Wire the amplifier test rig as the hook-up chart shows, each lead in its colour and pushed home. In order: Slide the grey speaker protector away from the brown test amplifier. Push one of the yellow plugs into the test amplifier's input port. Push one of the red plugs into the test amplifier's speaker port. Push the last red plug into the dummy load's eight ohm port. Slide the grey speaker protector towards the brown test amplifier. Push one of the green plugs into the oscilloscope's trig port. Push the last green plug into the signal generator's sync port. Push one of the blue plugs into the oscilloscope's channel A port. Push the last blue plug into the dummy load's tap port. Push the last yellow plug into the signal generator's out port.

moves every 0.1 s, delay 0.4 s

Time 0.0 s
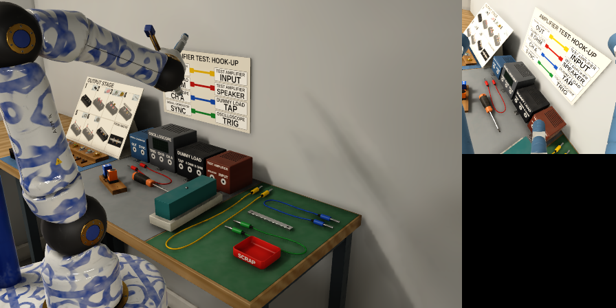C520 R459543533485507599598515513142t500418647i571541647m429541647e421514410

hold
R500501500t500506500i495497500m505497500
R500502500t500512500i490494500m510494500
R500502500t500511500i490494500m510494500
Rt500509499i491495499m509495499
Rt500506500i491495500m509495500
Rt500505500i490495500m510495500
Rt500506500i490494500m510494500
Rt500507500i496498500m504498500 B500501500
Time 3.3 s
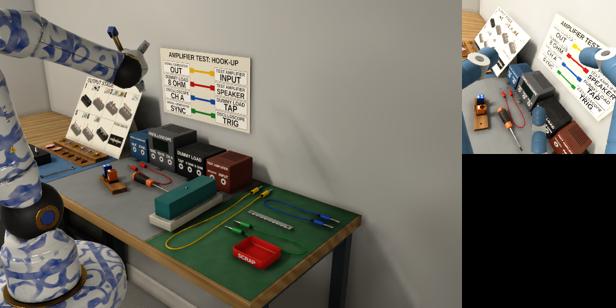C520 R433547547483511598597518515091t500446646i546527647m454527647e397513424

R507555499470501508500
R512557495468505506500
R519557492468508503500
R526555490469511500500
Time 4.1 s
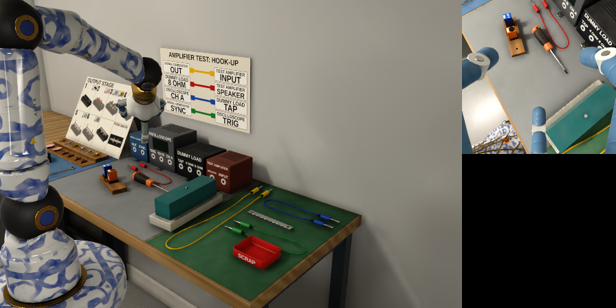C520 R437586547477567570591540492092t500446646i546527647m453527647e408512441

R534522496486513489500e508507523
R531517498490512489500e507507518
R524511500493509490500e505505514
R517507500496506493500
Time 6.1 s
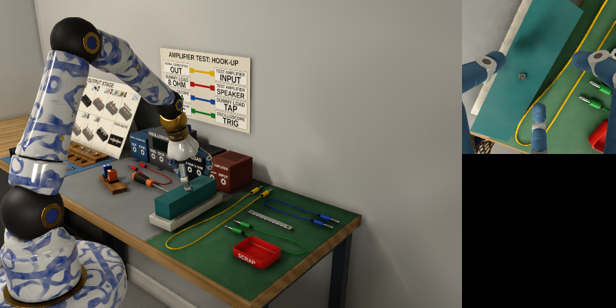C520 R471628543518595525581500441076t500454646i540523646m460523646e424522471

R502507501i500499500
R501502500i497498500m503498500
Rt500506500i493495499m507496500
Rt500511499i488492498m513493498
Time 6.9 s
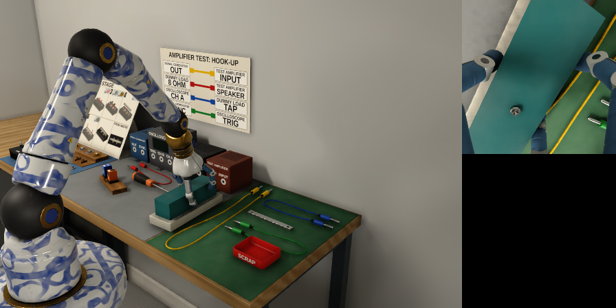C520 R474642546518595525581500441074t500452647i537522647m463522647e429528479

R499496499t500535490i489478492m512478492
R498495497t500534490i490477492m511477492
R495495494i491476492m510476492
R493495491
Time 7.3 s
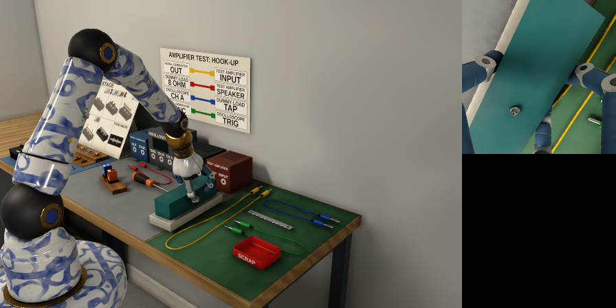C520 R474642546518595525581500441055t500453646i521521643m479520643e429528479

R490495486t500535490i491476492m508475492
R488496483i492476492m507475492
R487496482
R486496481i493476492m505475492
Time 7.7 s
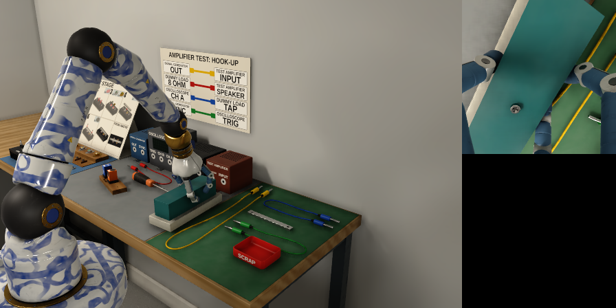C520 R473642545518595525581500441054t500452646i521520644m480520644e428528478

R485496480i494475492m504474492
R486496481m503474492
R486496482i496475493m502474492
R486496482
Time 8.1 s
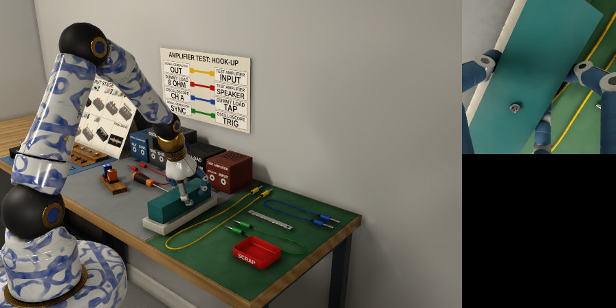C520 R469642540519595525580500441054t500451647i522519644m480519644e426525475

R486496482
R487496482
R487496482
R487496481
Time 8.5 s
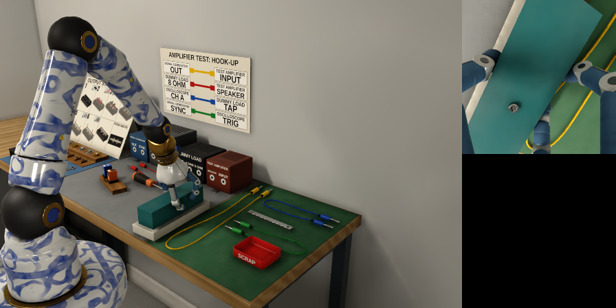C520 R464641533519595525581500441054t500451647i522518644m479518644e423522471

R487496481t500537489i497475493m502476493
R487496482
R488495485
R490495488
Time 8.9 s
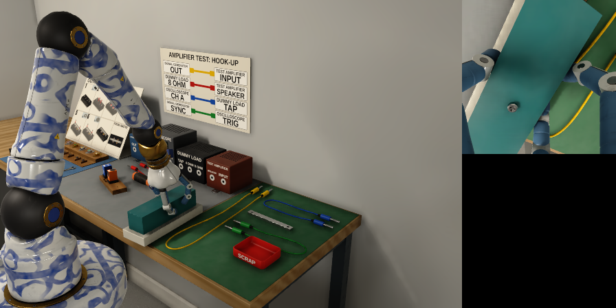C520 R459641526519595525581500441054t500450647i522517644m479517644e420519466

R493495491
R495496493
R497497496
R498500497t500533492i495483495m506483494
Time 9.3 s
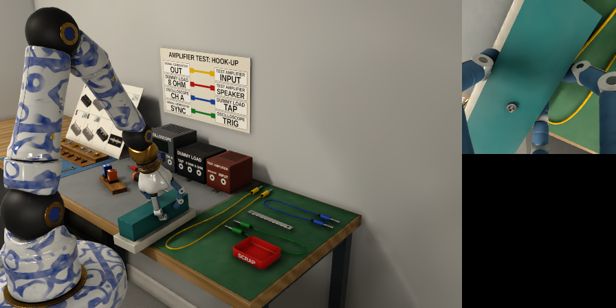C520 R454642520519595525581499441054t500449647i521517644m478516644e417517462

R499500499t500514498i498495498m503495498
R500499500t500499500i501500500m499500500
Ri501500500m498500500
Rt500498500i502500500m498500500
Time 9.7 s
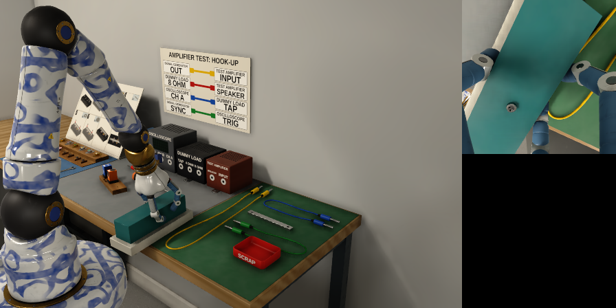C520 R453642518519595525581499441054t500449647i521517644m478516644e416517460

R500495501t500499500i503500500m497500500
R500488500t500497500i505501500m496501500
R500478500m496500500
R501469502
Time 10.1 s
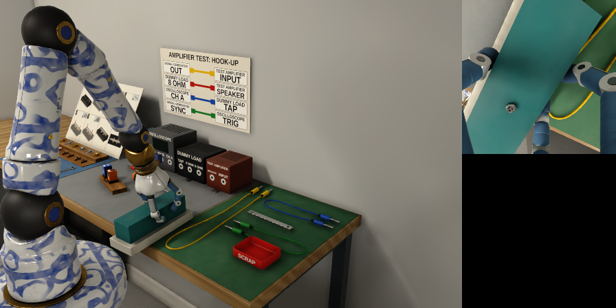C520 R453642518519595525581500441058t500447647i521518644m477518644e416517460

R503465505t500501500i502500501m499500500
R506465508t500503500i503501501m497501501
R507473509t500504500i510503502m491504502
R505482507t500505500i512504502m489505502
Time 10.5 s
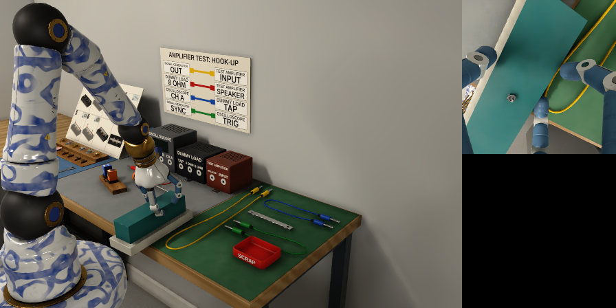C520 R453635518518595525581500441065t500444647i525519644m473519645e414515456

R503491504t500505500i510503501m491504501
Rt500505499i506502500m494502500
Rt500504500
R500500500i502500500
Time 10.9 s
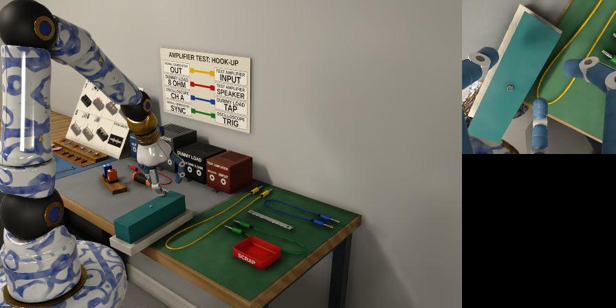C520 R455623521518595525581500441068t500446647i529520645m470520646e411513449

Ri499499500m501499500
R503501503500499499500t500506500i494496500m507496500
R508502507501498498500t500512500i490494500m510494500
R516504513502496497500t500512500i490494500m510494500
R523506518503494495500t500512500i490494500m510494500
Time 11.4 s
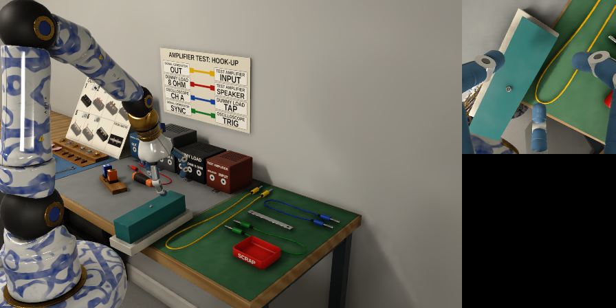C520 R456621522518595525581500441077t500453647i539523646m460523646e411513448

R531509525505492493500t500513500i490494500m510494500
R539511532506490491500t500507500i495497500m505497500
R544513535506489490500t500510497i489493496m512493496
R546513537507488489500t500503500i498499500m502498500
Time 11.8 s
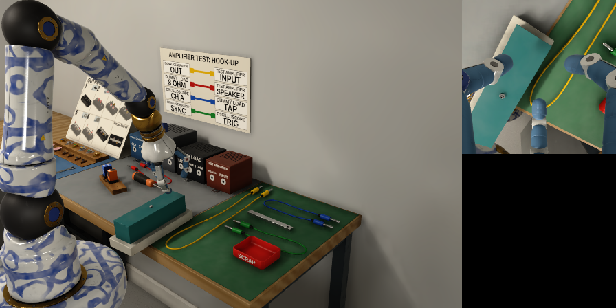C520 R459622525520594527583499444058t500463647i531518646m468519647e413514452

R547513538507488488500t500505499i496497499m505497499
R548513538507489488500t500513495i486492494m514492493
R547515537507489488500t500500501i500500501m500500501
R544516535506489488500t500496502
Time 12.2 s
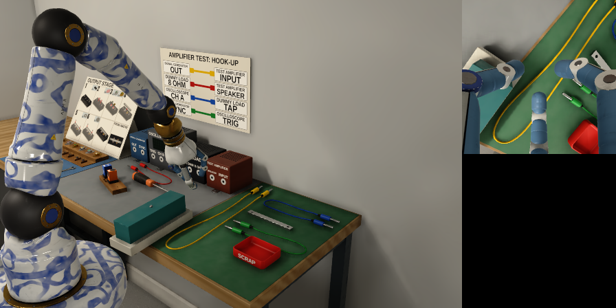C520 R475626538526590536589492456035t500475646i522513646m478513646e422519464

R540518532506490488500
R534520528506492489500
R527519522505493490500
R520517516504495492500
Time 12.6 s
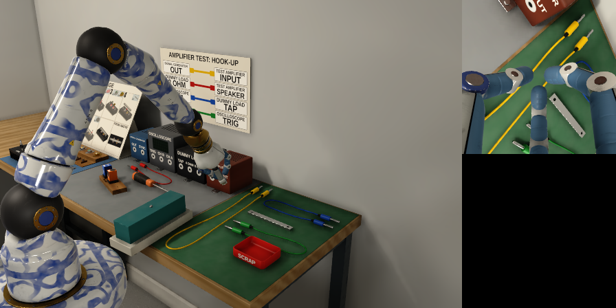C520 R495632554533581549593481470013t500485643i512507643m488507642e438529473

R513514510503496495500
R507510506502498497500
R503505503501499498500
hold
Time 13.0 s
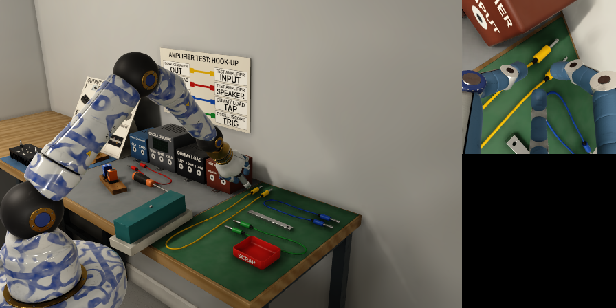C520 R510640567537572558593468480029t500478647i520511646m481511646e452541479

R500500500
hold
hold
R501500501
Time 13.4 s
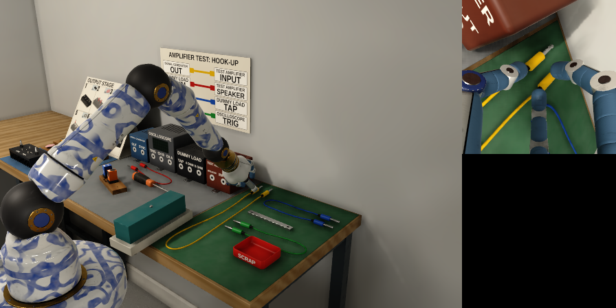C520 R514645570539569561591463483029t500477647i520511646m481511646e456547481

R502501503
R502502504500499500500
R502502504
R502501504
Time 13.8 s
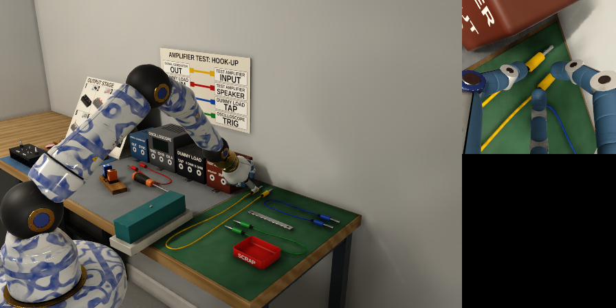C520 R514645570539568562591463483029t500477647i520511646m481511646e456547481

R502501505
R503502505
R503502504501499500500
R502501504
